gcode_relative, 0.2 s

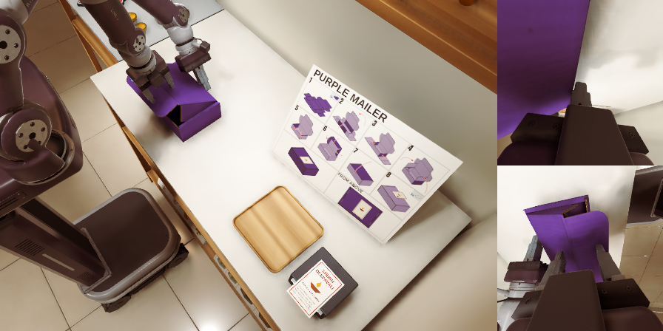R 387 -41 161, 18 8 -98, -98 -3 -18, 60. L 540 -32 67, 2 -51 -86, 100 3 1, 0. Base. Camera 167 -734 917, 30 39 -87, 78 -62 -1

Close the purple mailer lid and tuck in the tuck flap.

T1 G91 G1 X1.3 Y-0.7 Z-4.1 A1.6 B-4.6 C0.3 S60.0
T2 G91 G1 X-0.5 Y-0.1 Z0.0
